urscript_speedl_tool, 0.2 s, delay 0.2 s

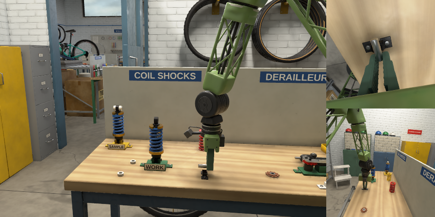R 165 407 858, 0 100 -1, 11 0 99, 11. Base. Camera 429, 0 21 98, 100 0 0

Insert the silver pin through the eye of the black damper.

speedl(in_tool([0.107, 0.062, -0.170, 0.00, 0.00, 0.00]), a=5)
rq_move(240)
set_base([0.000, 0.000, 0.00])
